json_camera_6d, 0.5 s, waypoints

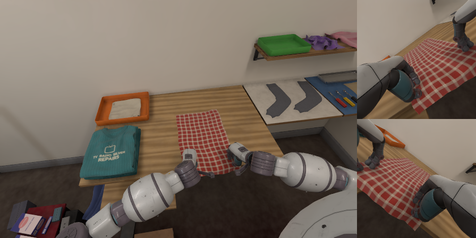R 286 216 970, 2 58 82, -27 -78 56, 15, tips 21 40 153, 30 75 155, 6 75 154. L 66 242 964, 6 57 82, 3 82 -57, 14, tips 21 -40 153, 30 -75 154, 6 -75 154. Base. Camera 1660, -6 -71 -71
{"right": {"position": [0.286, 0.216, 0.970], "rotation": [-0.963, 0.230, -0.140, -0.269, -0.784, 0.560], "gripper": 0.015, "thumb": [0.021, 0.040, 0.153], "index": [0.030, 0.075, 0.155], "middle": [0.006, 0.075, 0.154]}, "left": {"position": [0.066, 0.242, 0.964], "rotation": [0.998, -0.061, -0.032, 0.032, 0.821, -0.571], "gripper": 0.014, "thumb": [0.021, -0.040, 0.153], "index": [0.030, -0.075, 0.154], "middle": [0.006, -0.075, 0.154]}, "base": [0.000, 0.000, 0.000]}

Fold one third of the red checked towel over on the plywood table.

{"right": {"position": [0.286, 0.213, 0.966], "rotation": [-0.963, 0.232, -0.138, -0.269, -0.784, 0.560], "gripper": 0.023, "thumb": [0.022, 0.032, 0.155], "index": [0.030, 0.075, 0.155], "middle": [0.006, 0.076, 0.154]}, "left": {"position": [0.065, 0.239, 0.959], "rotation": [0.998, -0.060, -0.031, 0.031, 0.820, -0.572], "gripper": 0.024, "thumb": [0.020, -0.032, 0.155], "index": [0.030, -0.075, 0.154], "middle": [0.006, -0.075, 0.155]}, "base": [0.000, 0.000, 0.000]}
